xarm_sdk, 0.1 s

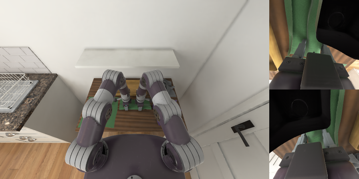R 456 -49 14, 1 0 -100, 100 1 1, 55. L 458 74 16, -1 1 -100, -100 0 1, 54. Base. Head 0 52. Camera 19 0 836, 61 0 -79, 0 -100 0
right.set_servo_cartesian([455.7, -48.7, 14.0, 179.7, 0.1, 90.4])
right.set_gripper_position(494)
left.set_servo_cartesian([457.6, 73.8, 15.9, 179.4, 0.4, -90.1])
left.set_gripper_position(487)
base.move(0.0, 0.0, 0.0)
head.move(0.0, 52.1)

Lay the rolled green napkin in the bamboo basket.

right.set_servo_cartesian([455.6, -48.6, 13.5, 179.7, 0.0, 90.5])
right.set_gripper_position(479)
left.set_servo_cartesian([457.7, 74.0, 15.1, 179.4, 0.4, -90.1])
left.set_gripper_position(473)
